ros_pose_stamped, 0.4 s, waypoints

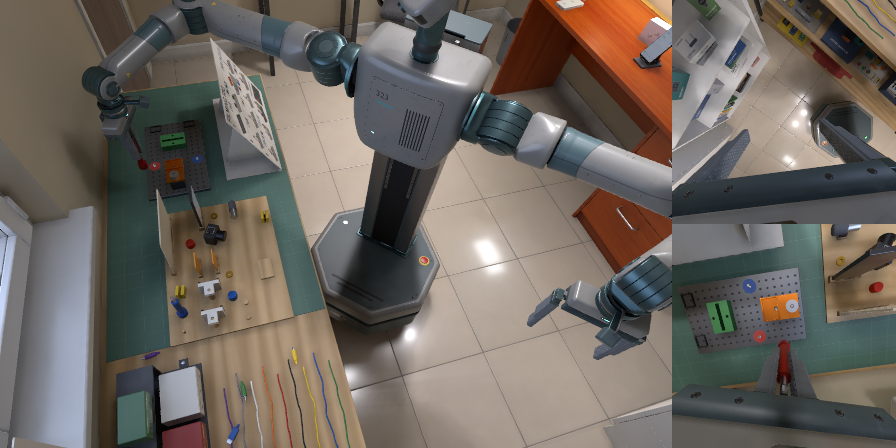R 425 -709 926, 0 0 -100, 88 47 0, 17. L 433 531 1089, 0 0 -100, 0 -100 0, 128. Base. Camera 930 214 1928, -49 -23 -84, -48 87 5
right_pose: {position: {x: 0.4252, y: -0.7086, z: 0.9263}, orientation: {x: -0.517, y: -0.856, z: 0.001, w: 0.000}}
right_gripper: {position: 0.0171}
left_pose: {position: {x: 0.4325, y: 0.5314, z: 1.0895}, orientation: {x: 1.000, y: 0.000, z: -0.001, w: 0.000}}
left_gripper: {position: 0.1280}
base: {forward: 0.0000, left: 0.0000, turn_left: 0.000}

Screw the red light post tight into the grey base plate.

right_pose: {position: {x: 0.3644, y: -0.7515, z: 0.8763}, orientation: {x: -0.347, y: -0.938, z: 0.000, w: 0.001}}
right_gripper: {position: 0.0000}
left_pose: {position: {x: 0.4329, y: 0.5324, z: 1.0887}, orientation: {x: 1.000, y: 0.000, z: -0.001, w: 0.000}}
base: {forward: 0.0001, left: 0.0001, turn_left: 0.000}
